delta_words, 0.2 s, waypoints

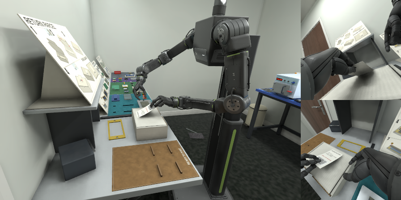R -46 337 938, 47 74 -48, -86 27 -43, 18, tips 13 18 104, 13 60 106, 5 37 63, -8 34 55, -18 33 50. L 18 350 830, -84 53 -14, 45 81 37, 0, tips 12 -35 105, 20 -42 105, 5 -46 105, -8 -36 47, -18 -35 43. Base. Camera 1326, 1 35 94, 100 -2 0

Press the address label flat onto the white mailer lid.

R right 2 down 9 near 21 tipaway 0 open 1t500500500i500500500m500500500r500500500l500500500 L right 8 down 16 away 1 tipaway 0t503485495i499503499m499506497r500501500l500500500 B500500500
